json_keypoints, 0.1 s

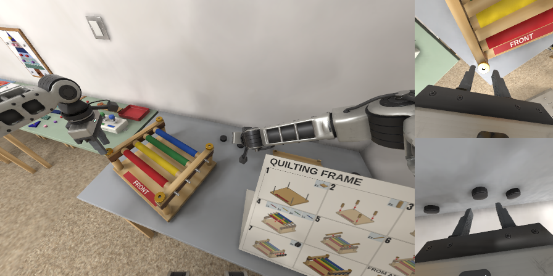R 598 -161 51, 70 -3 -71, 5 100 0, 52. L 457 357 155, 0 0 -100, -96 -29 0, 38. Base. Head 0 45. Camera 121 0 530, 71 0 -71, 0 -100 0
{"right": {"points": [513.6, -156.6, 136.0, 596.3, -196.6, 50.8, 599.8, -124.8, 50.8]}, "left": {"points": [456.8, 357.3, 274.9, 429.2, 348.7, 154.9, 484.5, 365.7, 154.9]}, "base": [0.0, 0.0, 0.000], "head": [-0.001, 0.786]}

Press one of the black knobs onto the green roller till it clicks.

{"right": {"points": [512.6, -157.7, 109.1, 595.6, -198.1, 24.4, 599.4, -126.3, 24.4]}, "left": {"points": [457.1, 357.2, 274.8, 429.5, 348.6, 154.8, 484.8, 365.7, 154.8]}}
